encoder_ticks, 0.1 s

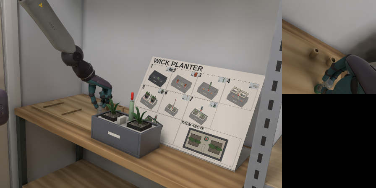R joints -22 55 -29 99 37 -3 3, 625 -48 61, 4 -4 -100, 87 -49 5, 11, tips 15 33 124, 24 59 125, 6 59 125, -10 40 64, -21 39 57. Torso joints 775. Base. Camera -313 -588 410, 90 35 -26, 38 -92 7
1796,2673,1717,3175,2474,2014,2079,11,15,33,124,24,59,125,6,59,125,-10,40,64,-21,39,57,775,0,0,2048

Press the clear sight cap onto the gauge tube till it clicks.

1778,2644,1690,3186,2472,2040,2076,0,17,51,117,22,49,121,5,49,121,-10,40,61,-20,40,55,775,0,0,2048
